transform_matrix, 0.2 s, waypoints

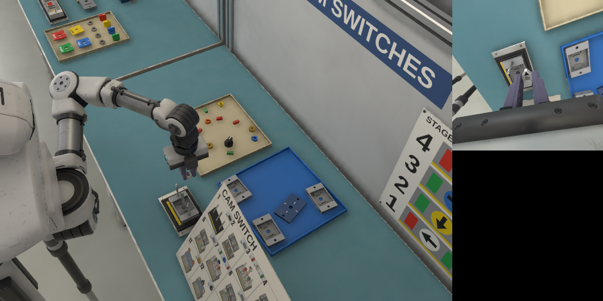R 557 88 130, 0 1 -100, 100 8 0, 17. Base. Camera 402 -658 1153, 22 60 -77, 94 -34 0
matrix: -0.079 0.997 -0.002 0.557 0.997 0.079 0.010 0.088 0.010 -0.001 -1.000 0.130; gripper: 0.017
base: 0.000 0.000 0.000

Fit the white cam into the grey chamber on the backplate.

matrix: -0.149 0.989 -0.011 0.524 0.989 0.149 0.001 0.051 0.002 -0.011 -1.000 0.126; gripper: 0.014
base: 0.000 0.000 -0.001
